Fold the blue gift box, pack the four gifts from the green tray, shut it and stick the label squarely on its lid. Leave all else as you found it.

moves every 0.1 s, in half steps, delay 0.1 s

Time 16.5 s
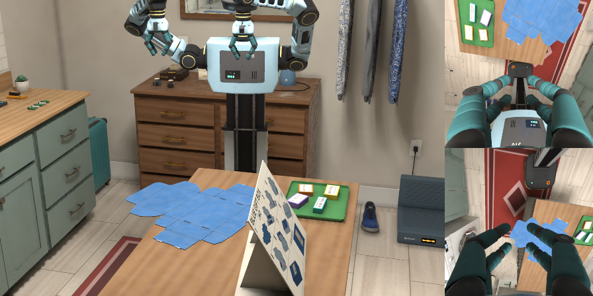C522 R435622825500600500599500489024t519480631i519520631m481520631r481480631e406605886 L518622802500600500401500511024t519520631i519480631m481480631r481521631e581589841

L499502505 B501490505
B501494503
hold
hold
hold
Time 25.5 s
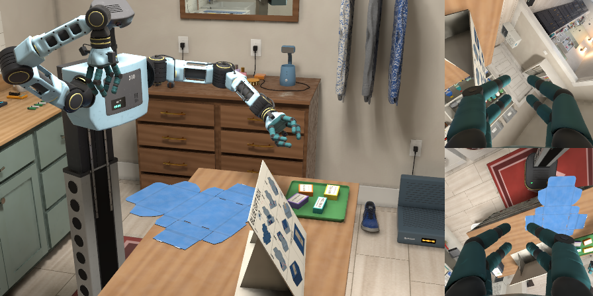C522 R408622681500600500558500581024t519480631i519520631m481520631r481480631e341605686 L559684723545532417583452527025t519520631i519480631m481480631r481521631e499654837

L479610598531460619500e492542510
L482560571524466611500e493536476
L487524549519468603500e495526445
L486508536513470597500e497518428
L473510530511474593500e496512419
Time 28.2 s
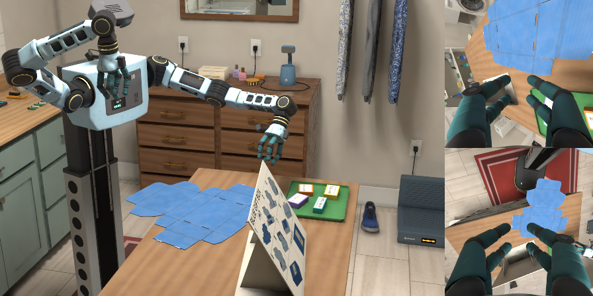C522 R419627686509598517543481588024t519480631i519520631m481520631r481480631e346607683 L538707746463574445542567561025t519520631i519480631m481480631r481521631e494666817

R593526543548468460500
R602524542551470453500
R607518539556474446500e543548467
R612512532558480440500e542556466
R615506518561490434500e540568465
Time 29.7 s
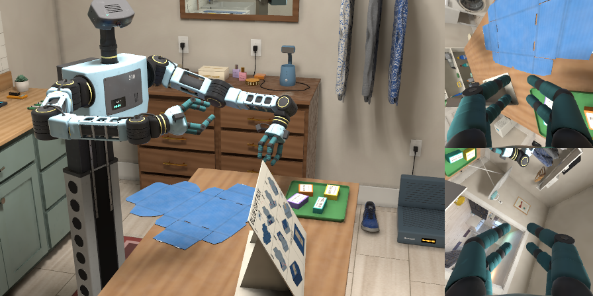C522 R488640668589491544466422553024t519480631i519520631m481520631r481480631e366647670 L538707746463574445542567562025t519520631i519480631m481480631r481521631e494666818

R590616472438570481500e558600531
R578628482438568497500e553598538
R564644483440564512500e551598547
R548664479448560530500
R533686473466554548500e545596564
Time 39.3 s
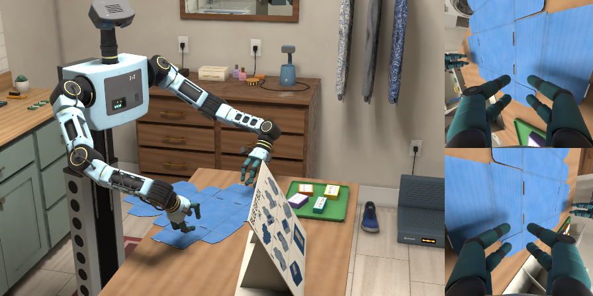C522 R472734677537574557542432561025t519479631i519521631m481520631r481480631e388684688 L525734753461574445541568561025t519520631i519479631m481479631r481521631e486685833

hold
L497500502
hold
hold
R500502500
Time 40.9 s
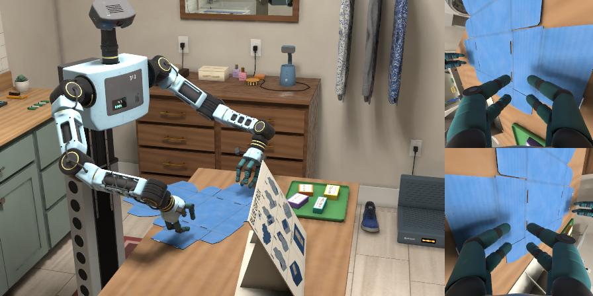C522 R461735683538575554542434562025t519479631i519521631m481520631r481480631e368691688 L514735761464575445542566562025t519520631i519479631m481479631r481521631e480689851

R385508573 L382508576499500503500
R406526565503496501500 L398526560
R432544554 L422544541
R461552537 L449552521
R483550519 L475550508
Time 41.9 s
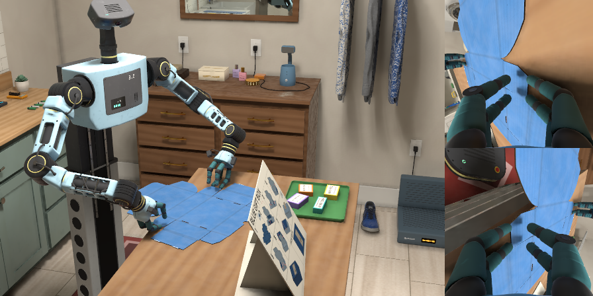C522 R441744699537575555541433562023t519481630i519521631m481520631r481482630e348693692 L490744773463574444541567562024t519519631i519479631m481479631r481519631e471689868

R504502511r500497501 L492502491t500501500
R503500510r500497501 L493498492
R503496510t500498501 L493494492
R503490510 L493488492
R503484510 L493482492t500498500
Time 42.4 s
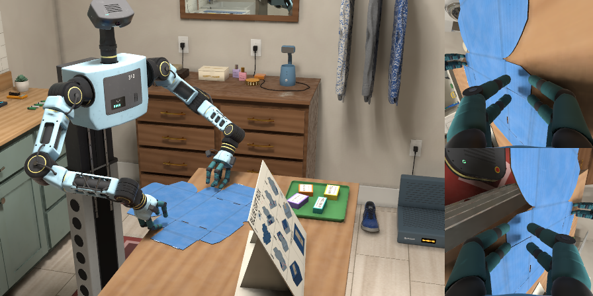C522 R441743700537575555542434563026t518478631i519521631m481520631r481478631e349693692 L489743772463575445541566562027t519523631i519479631m481479631r481523631e471689867

R504476511t500502500r500502500 L492474491t500496500r500497500
R506470515r500504500 L488468488r500496500
R509466520t500506499r500506499 L485464483t500494500r500495500
R511464523t500507499r500507499 L483464480t500493499r500493499
R511474523t500509498r500509498 L484474481t500491498r500492499
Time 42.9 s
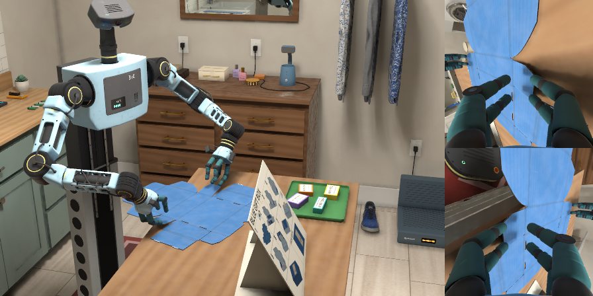C522 R442738701536576554542435563031t518474632i519521631m481520631r481474632e348692691 L489738771463575445542566563030t519526632i519479631m481479631r481525632e472688868

Rt500510498r500510498 Lt500490498r500491498
Rt500510498r500510498 Lt500491498r500491498
Rt500509498 Lt500493499
Rr500507499
Rt500504500r500504500
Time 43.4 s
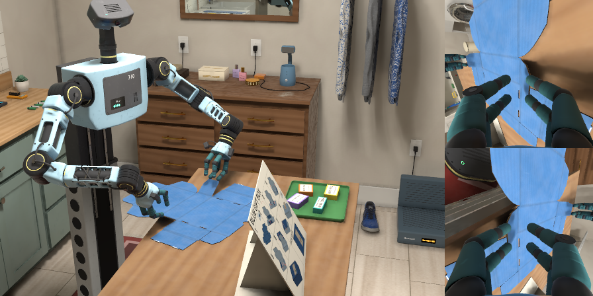C522 R443734702536576554542435563022t518482630i519521631m481520631r481482630e349692690 L488734770464576445542566563021t519517630i519479631m481479631r481516630e473687868

R505508513t500501501 L492508491t500500501r500501501
R510498522t500499502r500499502 L487498482t500501501
R518488531t500497502r500497502 L479486473t500503502r500504502
R525484543t500496502r500496502 L471482459t500504502r500505502
R530488552t500494502r500494502 L466486450t500505502r500506502
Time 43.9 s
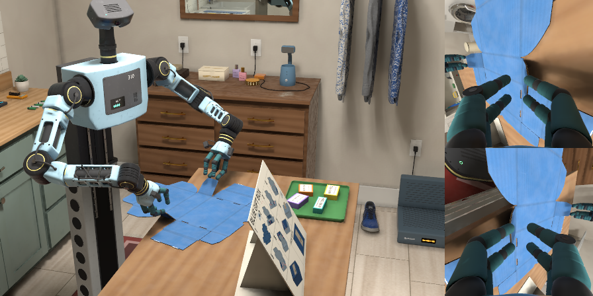C522 R444732703537575554542434563018t518486629i519521631m481520631r481486629e349692690 L487732769463575445542566563019t519515630i519479631m481479631r481515630e473687867

R536498558t501492502r500493503 L463496445t500506502r500507502
R537510559t501490503r500491504 L461508442t500508503r500509503
R538522561t501488504r500488504 L461520442t500510504r500511504
R537530559t500485505r500485505 L461530442t500513504r500514504
R534540557t500482505r500482505 L463538445t500516505r500517505
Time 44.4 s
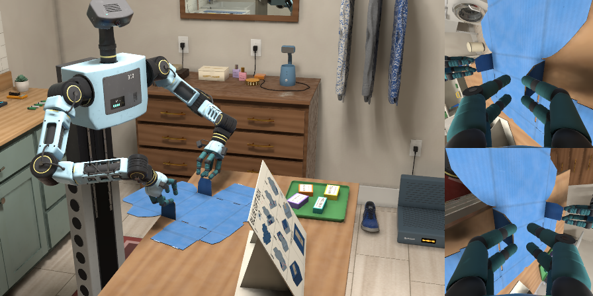C522 R452729715538574555541433562014t519490628i519521631m481520631r481490628e356695693 L479729757463574444541567562015t519510628i519479631m481479631r481510628e474692858

R530546552t500479506r500479506 L465544449t500519505r500520505
R530544547t500493501r500487502 L469550456r500517504
R524542541t500504499r500494501 L471544463t500501500r500506501
R516546535t500507498r500499500 L476546475t500496499r500499500
R511544523r500502500 L483544482t500494498r500495499
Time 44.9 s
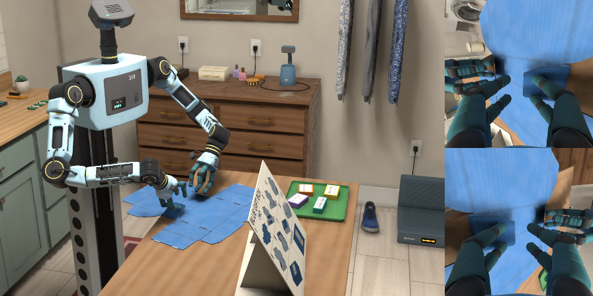C522 R458738725537575556541433562029t519476632i519521631m481521631r481471633e361700698 L473738747463574445541567562031t519526633i519479631m481479631r481528633e471697851

R505536513r500504499 L489534490r500494498
R502526508t500501500r500501500 L494524494t500497499r500496498
R491520512 L488518503r500499499
R480516521 L477514511r500501501
R465514532t500496501 L462510522t500504502r500503502
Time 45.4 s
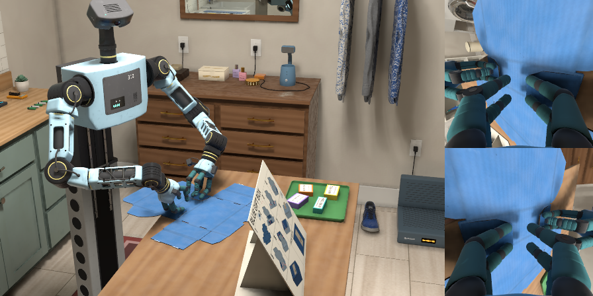C522 R459742726537575555541434562022t519483630i519521631m481521631r481482630e362700699 L471742746463575444541567562022t518517630i519479631m481479631r481518629e470698849

R452512537t500494502r500491503 L451508531r500505502
R444510540t500492502r500489503 L444508535t501508503r500507503
R447504536t500497501r500486504 L447502536t500503501r500509503
R457486518t501500500r500485504 L465482532t500500499r500511503
R469462499t500501500r500483504 L489460529r500512503
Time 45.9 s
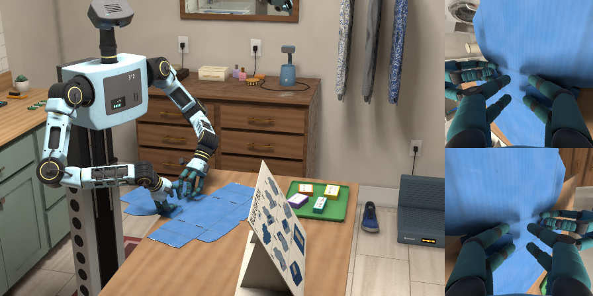C522 R450742733538575555541433563026t518478631i519521631m481521631r481486629e352700699 L462742752464574444541567562026t519522632i519479631m481479631r481515629e467698858

R471446475r500484503 L511442535r500511503
R468438458 L526438545t500499500
R458450441r500496500 L537450559r500503501
R451462429t500501500r500502500 L547462572r500498499
R451476408r500508499 L566476580r500495498
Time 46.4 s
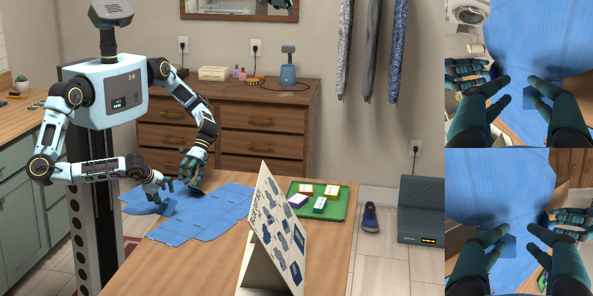C522 R444733728537575555541433562026t518479631i519521631m481521631r481469633e347695695 L465732759463574444541567562025t519521631i519479631m481479631r481527633e470692865

R461484391r500509498 L586484579r500495498
R504494381r500507498 L609496543r500496499
R554502382r500504499 L629502498
R591508386 L640508462
R606510389 L643510448
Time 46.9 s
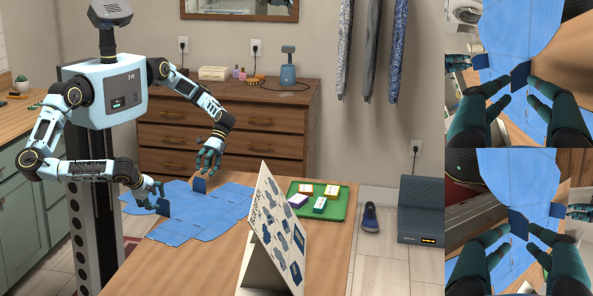C522 R442729704537574556541433562025t518480631i519521631m481521631r481478631e350690689 L486729770463574444541567562024t519520631i519479631m481479631r481521631e475686867

R607510390 L642512446
R606512396 L640512445
R609520401 L635520441
R606530412 L623530437
R578526440 L585526452
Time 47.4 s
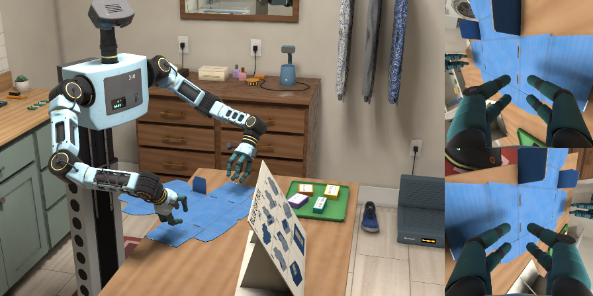C522 R465732682537573557541432561025t518480631i519521631m481521631r481479631e381686687 L515732758461573444541568561024t519520631i519479631m481479631r481521631e484687841

R543516470 L544516472
hold
hold
hold
hold
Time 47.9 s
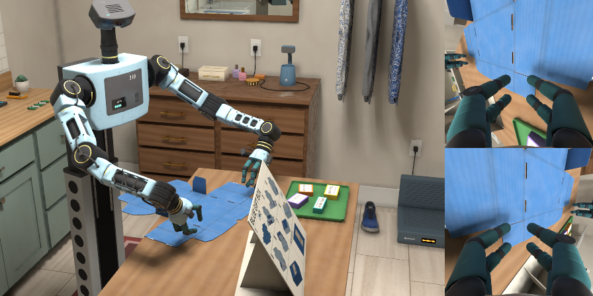C522 R472735676537574556541433562025t518480631i519521631m481521631r481479631e389683688 L524735753462574444541567562024t519520631i519479631m481479631r481521631e486685834

hold
hold
hold
R497498502e497508495 Le505506504
Re496518493 L497498502e508514505
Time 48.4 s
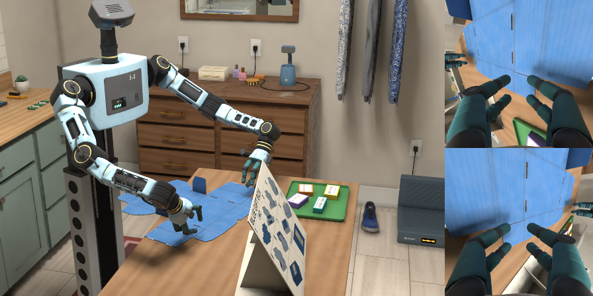C522 R472735676537575556541433562025t518480631i519521631m481521631r481479631e389683688 L524735753463574444541567562024t519520631i519479631m481479631r481521631e486685833

Re492528491 Le509524507
Re494532490 Le509528507
Re493536488 Le509532507
Re496538489 Le510534506
Re496538489 Le510534506
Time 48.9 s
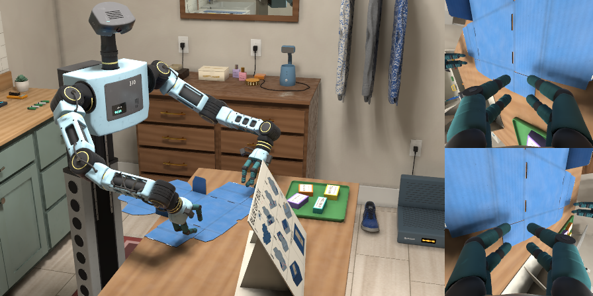C522 R472735676537575555541434562025t518480631i519521631m481521631r481479631e387689687 L524735753463574444541567562024t519520631i519479631m481479631r481521631e487690836

Re498534489 L498502501e511532503
R498502501e499530491 Le510530501
Re502526492 Le509526499
L498502501
Re502512496 Le505512497
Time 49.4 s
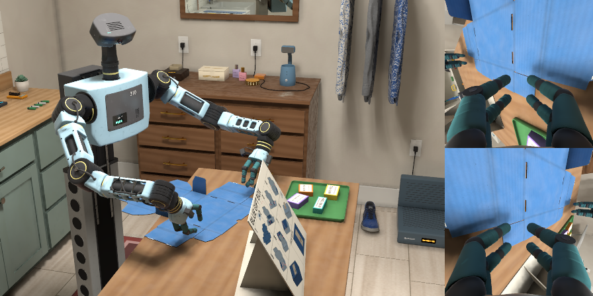C522 R472735676537575555541433562025t518480631i519521631m481521631r481479631e386698685 L524735753463574444541567562024t519520631i519479631m481479631r481521631e489699837

hold
hold
R498502501
hold
hold
hold
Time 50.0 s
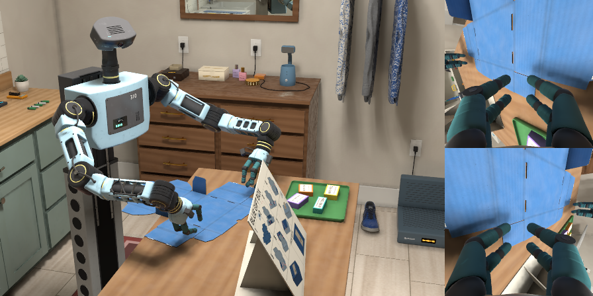C522 R472735676537575556541433562025t518480631i519521631m481521631r481479631e386699684 L524735753463574444541567562024t519520631i519479631m481479631r481521631e489700837

R522524487 L520524486
R541546476 L537546471
R541558476 L537558471
R525554487500500500500 L521554481
R510534501 L501534490
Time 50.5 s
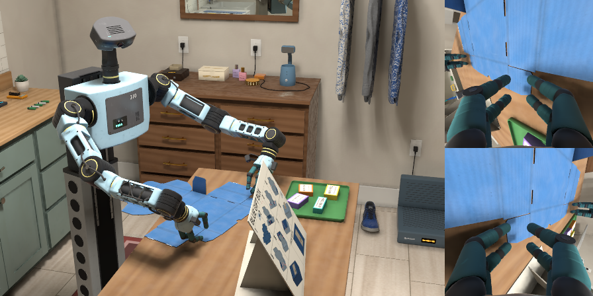C522 R478742672537574557541433561025t518480631i519521631m481521631r481479631e397694688 L529743749462574444541567562024t519520631i519479631m481479631r481521631e490698828

R504516511 L490516492
R505506516t500499500 L487504489
R506506518 L490504487
R505506513 L494504490
Rt500498500
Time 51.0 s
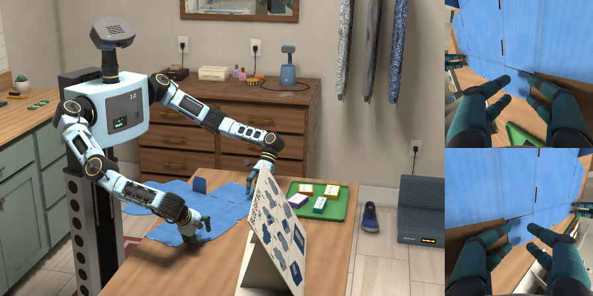C522 R479744674537574556541433562024t518480631i519521631m481521631r481480631e398694689 L528744747463574445541567562025t519521631i519479631m481479631r481521631e489699827

Rr500499501
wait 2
R502506508 L494504494
R502504508 L494502494r500499501
R502500508 L494498494
R502496508 L496494493
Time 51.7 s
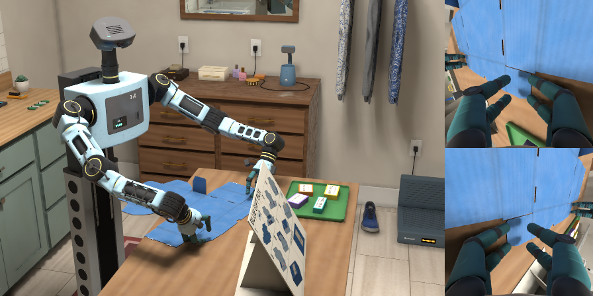C522 R480743674537575555541434562026t518479631i519521631m481521631r481479631e397694688 L528744747463575445541566562026t519522631i519479631m481479631r481522631e489699827

R503490510t501500501 L493488492t500498500
R503482510t501501501r500502501 L493482492t500497500r500497500
R504474511 L490474492r500496499
R505468516t500505499r500505499 L488468488t500495499
R508464521r500507499 L485462483t500494499r500494498
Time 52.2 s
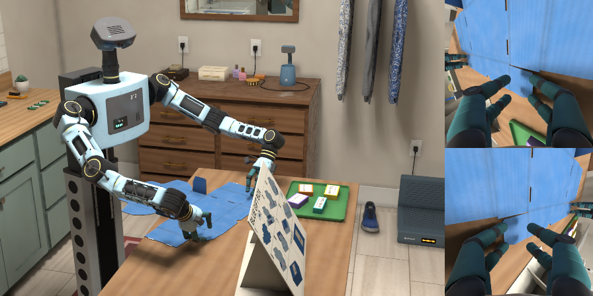C522 R480739675537575555542434562029t519475633i519521631m481521631r481474633e396695688 L527740746463575445541566563028t519524632i519479631m481479631r481524632e490698828

R512462528t500507498r500508498 L482462478
R518462534t500508498r500509498 L478462471t500493499r500493498
R522466541t500508498r500509498 L474466464t500493499
R526476548r500508498 L470474457r500494499
R532486553t500504499r500506499 L467484452r500497499
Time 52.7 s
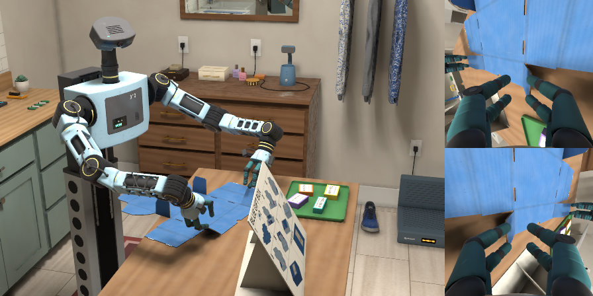C522 R483731678537575554541434563022t519482630i519521631m481521631r481481630e396694687 L525731743463575445542566563022t519518630i519479631m481479631r481517630e490696827

R534498557t500500501r500502501 L464496447
R536506560t500496502r500497502 L462504443t500504501r500504501
R536518560t500492503r500493503 L461516442t500507502r500507502
R536526560t500489504r500490504 L461526442t500510503r500510503
R534536557t500486504r500487504 L463534445t500513504r500512504
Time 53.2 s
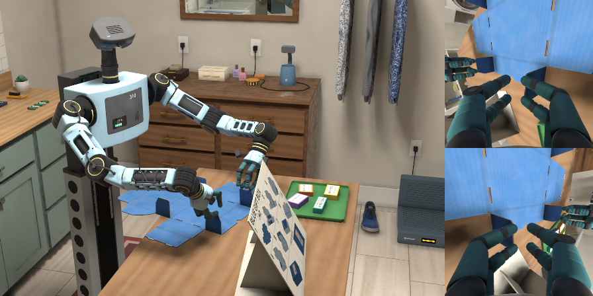C522 R491729691537574556541433562014t519490628i519521631m481521631r481490628e400695691 L517729731463574444541567562014t519510628i519479631m481479631r481511627e489697820

R530544552t500484505r500485505 L468542449t500515505r500514505
R530542547t500494501r500489503 L472550456t500517505r500517505
R524544544t500501499 L471546463r500504501
R516544535t500503499 L475546473r500498499
R510542524 L482544481t500501500r500496499
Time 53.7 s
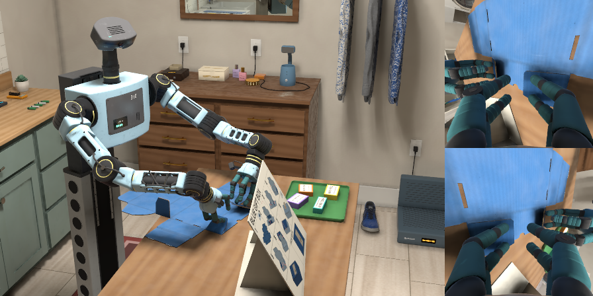C522 R497738700537574556541433562026t519478631i519521631m481521631r481475633e404698696 L511738721463574445541567562031t519527633i519479631m481479631r481523632e485700814

R505534513r500500499 L488534488t500499499
R501520506r500500499 L495520496t500497499
R496496498r500497501 L502496503
R490470487 L509470511t500501501e515486517
R480448470 L519448528
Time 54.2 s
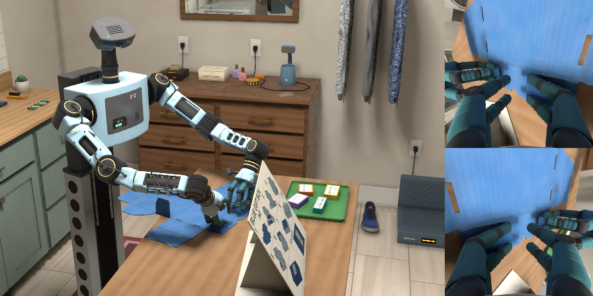C522 R497741701537574556541433562024t519480631i519521631m481521631r481480631e405698698 L510741720463575445541567562026t518522631i519479631m481479631r481520631e484700812

R467436457 L526436548
R457446442e475476461 L535444563
R448460431r500501499 L543460577t500499500
R432474417r500502499 L550476596t500498500
R412486410 L549486618
